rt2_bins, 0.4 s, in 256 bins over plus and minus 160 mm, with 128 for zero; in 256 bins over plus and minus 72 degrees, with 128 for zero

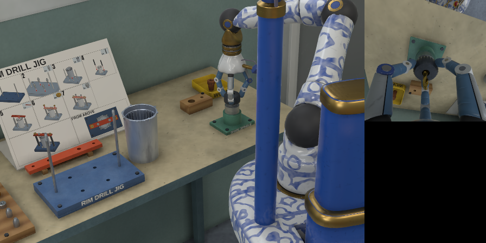R 486 69 107, -1 0 -100, -13 99 0, 45, tips 0 -30 146, 27 15 147, -27 15 146. Base. Camera -1132 553 982, 85 -17 -50, -22 -98 -5

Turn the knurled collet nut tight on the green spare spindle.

0 127 128 128 128 128 44 200 128 128 128 128 128 128 128 128 128 128 128 128
